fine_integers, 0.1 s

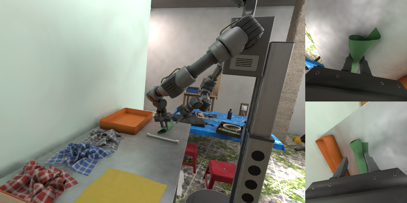R 411 -115 60, 68 2 -74, -74 -3 -68, 50. L 441 22 23, -18 -32 -93, 98 3 -20, 20. Base. Camera 143 1082 452, 35 -91 -21, -92 -38 8
41142,-11512,6031,-18139,17518,-6826,5028,44056,2230,2287,20492,21890,-5502,2002,0,0,0

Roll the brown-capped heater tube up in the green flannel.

40828,-12270,8140,-18906,18299,-5817,5028,43892,2279,2200,20314,21322,-4280,1777,1,1,2
